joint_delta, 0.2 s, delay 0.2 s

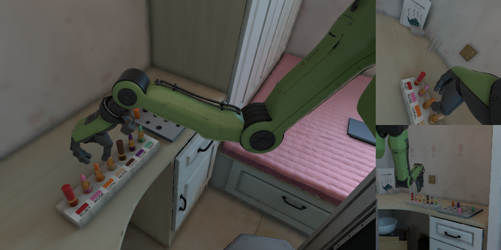R joints 25 -7 85 -73 -10, 615 -84 130, 0 1 -100, 98 20 1, 25, tips 15 27 124, 24 67 125, 6 67 125, -10 40 65. Torso joints 767. Camera 370 276 601, 5 -74 -67, -99 -12 6

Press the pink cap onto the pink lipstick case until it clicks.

R397612662440671501t500500500i500500500m500500500r500500501
